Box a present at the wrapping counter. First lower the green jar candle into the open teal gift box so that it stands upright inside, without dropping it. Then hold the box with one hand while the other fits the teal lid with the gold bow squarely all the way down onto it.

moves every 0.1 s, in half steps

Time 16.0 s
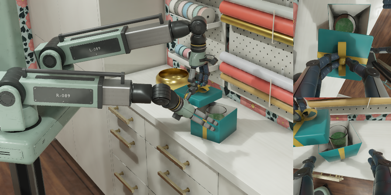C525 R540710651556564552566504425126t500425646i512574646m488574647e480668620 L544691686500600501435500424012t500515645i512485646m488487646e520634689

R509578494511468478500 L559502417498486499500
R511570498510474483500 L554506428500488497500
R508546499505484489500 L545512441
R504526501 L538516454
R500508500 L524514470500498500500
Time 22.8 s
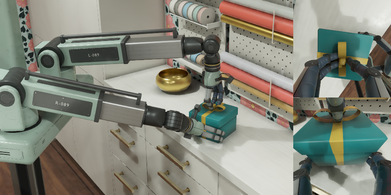C525 R547725658553555565577500437126t500419642i512570646m488570646e490685619 L556704671504600500443502418019t500519645i512482646m488484646e529645676

R486488485t500495497i500510497m500510497 L500472500t500508500i500492500m500491500
R475476470t500489492i500516492m500516492 L499452502t500511500i500489500m500488500
R464456457t500492494i500514492m500514492 L494426508t500510500m500489500
R461438452t500496497 L488404516
R463426456t500501500 L482396529i500497500
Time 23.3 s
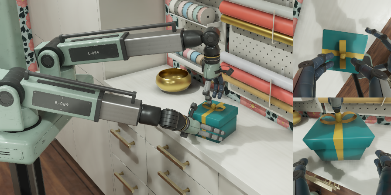C525 R542720652553555565577500437126t500410636i512586639m488586639e486681615 L555695672504600500443502418042t500530645i512471646m488471646e529638677

R468424462 L476398540t500501500
R474430471 L473412545
R480440476 L475428541
R488458486 L482452529
hold
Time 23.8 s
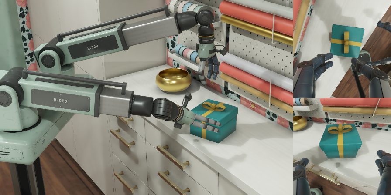C525 R537708647553555565577500437126t500411637i512588638m488588638e480670610 L551679679504600500443502418044t500531645i512470646m488470646e525624683

R498490496
hold
hold
hold
hold
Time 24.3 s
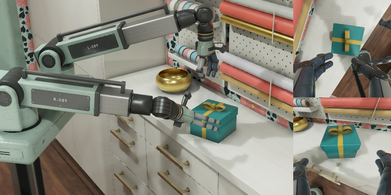C525 R537706646553555565577500437126t500411637i512588638m488588638e480670610 L551678680504600500443502418044t500531645i512470646m488470646e524623684

hold
hold
hold
hold
hold
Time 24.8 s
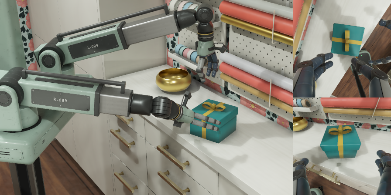C525 R537707646553555565577500437126t500411637i512588638m488588638e480670610 L551678680504600500443502418044t500531645i512470646m488470646e524623684

done
